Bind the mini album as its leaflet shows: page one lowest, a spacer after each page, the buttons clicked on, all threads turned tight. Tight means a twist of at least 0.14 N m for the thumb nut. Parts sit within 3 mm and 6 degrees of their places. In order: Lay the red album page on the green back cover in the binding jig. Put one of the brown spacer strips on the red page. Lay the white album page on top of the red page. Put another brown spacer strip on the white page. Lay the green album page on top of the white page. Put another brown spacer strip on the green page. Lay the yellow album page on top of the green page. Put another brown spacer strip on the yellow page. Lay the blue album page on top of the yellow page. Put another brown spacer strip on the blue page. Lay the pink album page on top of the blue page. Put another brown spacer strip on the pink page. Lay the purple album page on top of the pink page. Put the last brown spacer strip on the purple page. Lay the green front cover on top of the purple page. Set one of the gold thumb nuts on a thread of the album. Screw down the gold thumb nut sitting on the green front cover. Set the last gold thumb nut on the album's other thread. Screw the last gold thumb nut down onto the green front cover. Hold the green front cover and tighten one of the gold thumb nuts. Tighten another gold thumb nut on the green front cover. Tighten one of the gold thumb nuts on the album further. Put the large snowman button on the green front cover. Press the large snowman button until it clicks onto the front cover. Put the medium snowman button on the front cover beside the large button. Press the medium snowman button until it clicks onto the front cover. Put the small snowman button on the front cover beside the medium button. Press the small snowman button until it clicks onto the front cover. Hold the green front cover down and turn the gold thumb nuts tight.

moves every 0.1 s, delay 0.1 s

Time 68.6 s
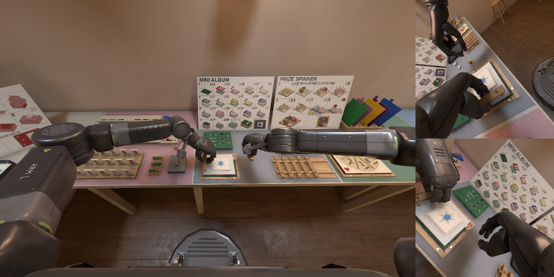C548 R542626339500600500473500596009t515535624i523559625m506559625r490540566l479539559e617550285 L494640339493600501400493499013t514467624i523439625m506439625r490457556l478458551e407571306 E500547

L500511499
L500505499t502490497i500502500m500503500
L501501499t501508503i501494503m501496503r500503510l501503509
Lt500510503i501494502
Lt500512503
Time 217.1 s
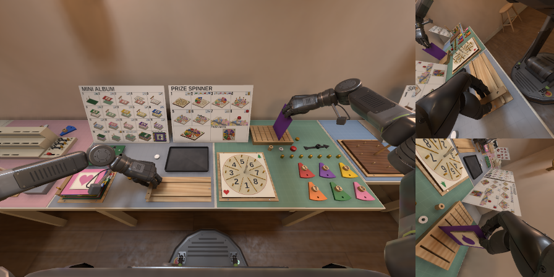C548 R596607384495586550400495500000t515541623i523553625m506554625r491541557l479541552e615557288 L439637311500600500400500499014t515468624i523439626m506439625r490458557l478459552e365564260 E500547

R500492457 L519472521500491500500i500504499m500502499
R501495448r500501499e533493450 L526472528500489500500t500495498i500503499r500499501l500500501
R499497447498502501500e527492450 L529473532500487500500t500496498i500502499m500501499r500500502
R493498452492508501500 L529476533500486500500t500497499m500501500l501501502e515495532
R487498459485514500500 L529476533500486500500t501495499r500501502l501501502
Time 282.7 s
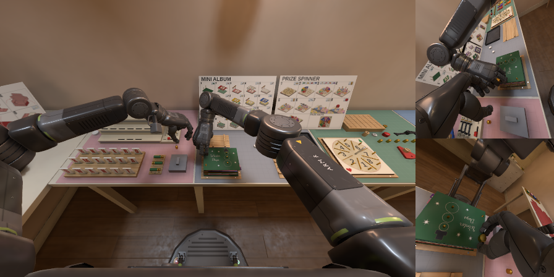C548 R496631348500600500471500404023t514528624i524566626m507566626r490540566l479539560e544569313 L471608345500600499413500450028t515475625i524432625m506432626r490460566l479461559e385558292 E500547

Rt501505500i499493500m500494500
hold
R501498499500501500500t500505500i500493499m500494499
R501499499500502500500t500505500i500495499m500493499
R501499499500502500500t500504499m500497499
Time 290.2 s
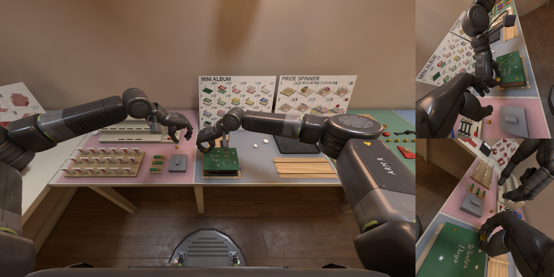C548 R496631348501600500404501528010t515534624i525559626m506559625r490540559l479540553e585564308 L471608345500600499413500450028t515475625i524432625m506432626r490460566l479461559e384558292 E500547

R500499500500534500500t503517494r500501499l500501498
R500499500500536500500
R500499500501542500500
R500499500501547500500r499501499
R500498501501551500500e471515507
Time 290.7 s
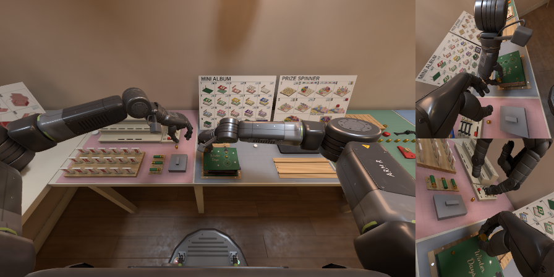C548 R496631348500600499451501587010t515534624i525559626m506559625r490542557l478542551e583571308 L471607345500600499413500450028t515475625i524432625m506432626r490460566l479461559e384558292 E500547

R500499501500554500500
R500499501500554500500e455514508
R501498500500547499500
R501498500501528499500
hold
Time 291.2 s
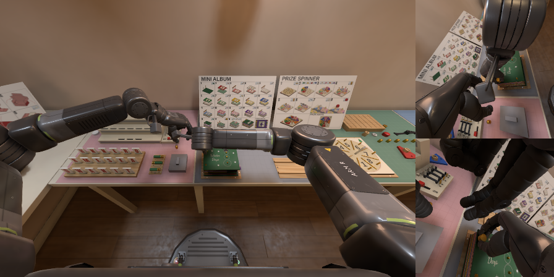C548 R496631348498600499533501595010t514533624i524558626m506559625r490542556l478542551e566577311 L471608346500600499413500450028t515475625i524432625m506432626r490460566l479461559e385558292 E500547

hold
R502498500499500499500
hold
Rt505518494m500495498r500501500
Rt503512497i498494498m500496499
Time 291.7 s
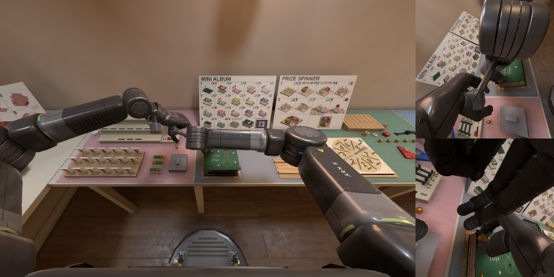C548 R496631348499600499540501591010t514533624i524558626m506559625r490542556l478542551e564577311 L471607345500600499413500450028t515475625i524432625m506432626r490460566l479461559e385558292 E500547

R501498500500499500500t501503500i500499500m500499500r500500499
Rt500499500i500501500m500501500r500499500
R501499500500498500500t500499500i500501500
R501499500500492500500t500499499i500502499m500502499
R501499500500472499500t500499500i500503500m500503500e524490499
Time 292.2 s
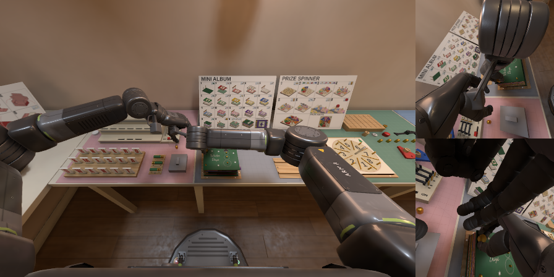C548 R496631348499600500539501592014t514530625i524559626m506560625r490542556l478542551e564577311 L471607345500600499413500450028t515475625i524432625m506432626r490460566l479461559e385558292 E500547

R501500499500454499500t501496499i500507500m500506500r500499502l500499501
R502499498499448500500r500499506l500499503e543485493
R502499498499448501500m500503500l501498506
R501499499500450501500t501500500l500499504e530481493
R501499499500453501500r500500502e519475497
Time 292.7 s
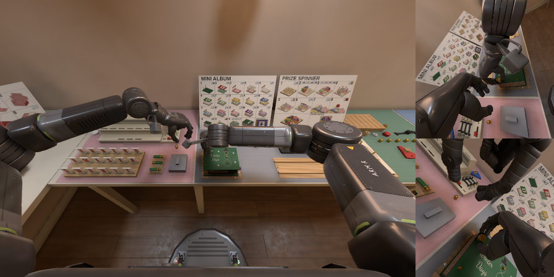C548 R495631348501600499456501590025t515526624i524566626m506566625r490541562l478540555e584568308 L471607345500600499413500450028t515475625i524432625m506432626r490460566l479461559e384558292 E500547

R501498499500458501500r500500502l500500502
R501498499500464501500t500501500r500500502
R501499500499467500500r500500502
R501499501499468500500r500500502l501500502
R500498500500467501500e492517501
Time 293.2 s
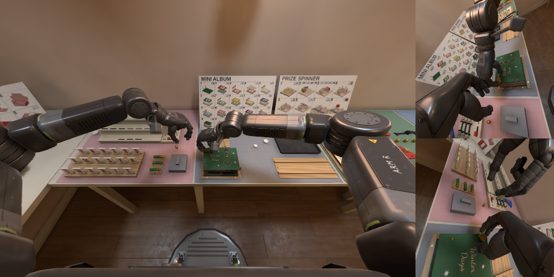C548 R496631348502600499408502538024t515527624i524566626m506566625r490541564l478540557e585563308 L471608345500600499413500450028t515475625i524432625m506432626r490460566l479461559e384558292 E500547

R500498499500466501500e489526500
R500499498500463501500l500499501
R500500498500456500500
R500499499500450500500
R500499499500447500500
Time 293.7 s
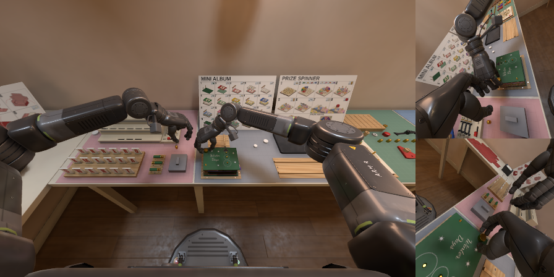C548 R496631348501600500403501476024t515528624i524566626m506566625r490541566l478539559e577572309 L471607345500600499413500450028t515475625i524432625m506432626r490460566l479461559e384558292 E500547

R500499499500447500500e439493510
R500498499501446499500
R501497499501453499500
R502498499500473499500
R503499500500491499500
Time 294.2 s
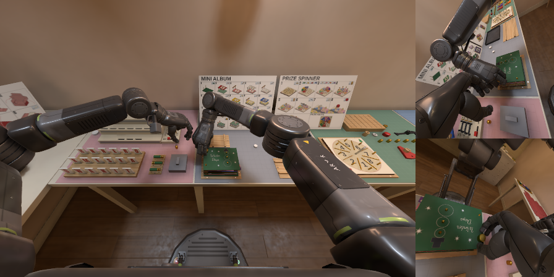C548 R495631348499600500468500405024t515528624i524566626m506566625r490541566l478539560e545569313 L471607345500600499413500450028t515475625i524432625m506432626r490460566l479461559e385558292 E500547

R503499500
R502499499501500499500
hold
hold
Rt500503500i499495500m500497500
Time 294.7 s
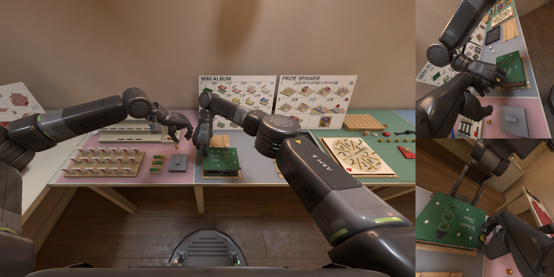C548 R496631348500600500471500404024t515528624i524566626m506566625r490541566l478539560e544569313 L471607345500600499413500450028t515475625i524432625m506432626r490460566l479461559e385558292 E500547

R501499499500501500500t500504500i499494500m500496500
R501499499500502500500t500504500i500494499m500496500
Rt500504500i500494499m500496500
R501499499501502500500t500503500i500499500m500496500
R501499499501506500500t500499500m500496500
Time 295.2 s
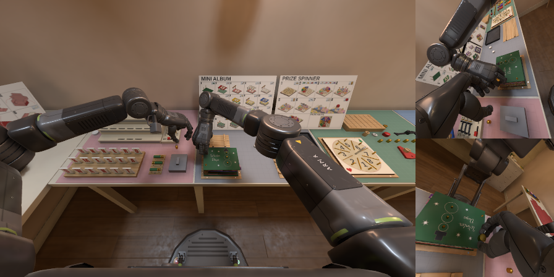C548 R496631348501600500469500405014t515532624i524560625m506561625r490541566l478539560e545569313 L471607345500600499413500450028t515475625i524432625m506432626r490460566l479461559e385558292 E500547

R501499499500523500500t500501500i499498500m500500499
R502500499500542500500t500507498i499495499m500498499r500500499l501500499e552505500
R502500500500552501500t501515496i499492497m500496498r500500497l501500497
R502499499500554501500t502517494i499491496m500493497
R501498499500553501500t503515495m499492497r500500497e553499489
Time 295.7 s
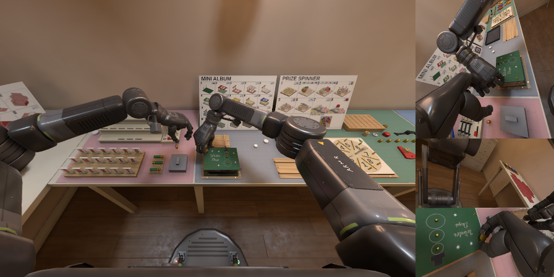C548 R496631348502600500419501442011t514534624i524560626m506560625r490541564l479539558e569572311 L471607345500600499413500450028t515475625i524432625m506432626r490460566l479461559e385558292 E500547

R500498499501552501500t503515495i498490497m499491497r500500497l501501497e546488490
R500498499501545501500
R500498499500537501500t504515495m500494497r500500497e520482496
R500498499500533501500m500495497r500501497l500500498
R500499498500533501500e509489498
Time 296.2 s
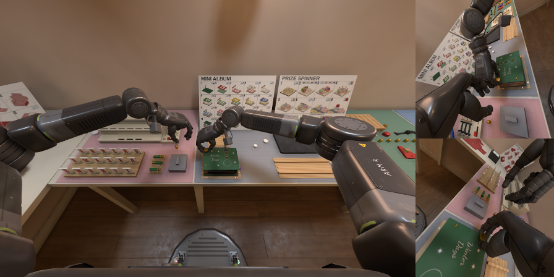C548 R496631348501600499402502521010t515534624i525560626m506557624r490541560l479540554e585564308 L471607345500600499413500450028t515475625i524432625m506432626r490460566l479461559e384558292 E500547

R500499498500533500500t503514496r500501497l500500498e506501497
R500499499500534500500t503516495m500495498l500501498
R500499499500536500500r500501498
R500499499500540500500t504516495
R499499500501545500500r499501499l500501500
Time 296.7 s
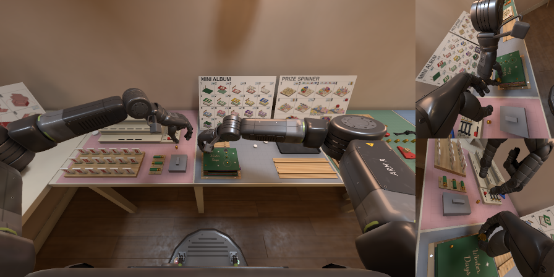C548 R496632348501600499429501571010t514534624i524559626m506558624r490542557l479540551e586566307 L471608345500600499413500450028t515475625i524432625m506432626r490460566l479461559e384558292 E500547

R499499500501550500500e472516507
R500499500500553500500
R500499500500554499500e456514509
R500498500500551499500
R500498500500532499500
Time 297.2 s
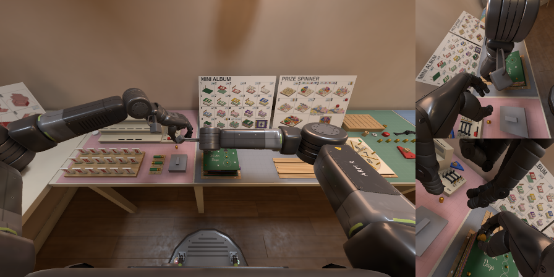C548 R496631348499600499522501598010t514533624i524559625m506557624r489542556l478541551e567576311 L471607346500600499413500450028t515475625i524432625m506432626r490460566l479461559e385558292 E500547

R500498500500512499500
hold
Rt506517494r500501500
Rt504513496i498494498m500496499
Rt501504499i499498499m500499499r500500499
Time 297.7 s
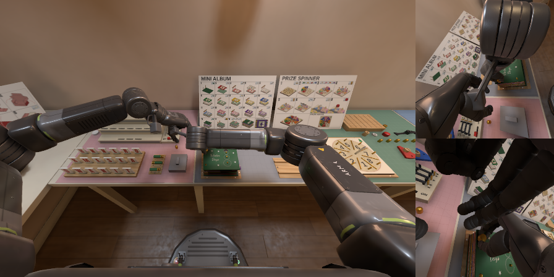C548 R495631348499600500540501592010t514533624i524558625m505558624r490543556l478541551e564577311 L471607346500600499413500450028t515475625i524432625m506432626r490460566l479461559e385558292 E500547

R501499501500499500500t500499500i500501500m500501500r500499500
Rt500499500
R501499499499495499500t501499500i500502500m500502500
R501499499499477499500t501499500i500503500m500503500e519491499
R501499499500457500500t501496500i500507500m500506500r500500501l500499501
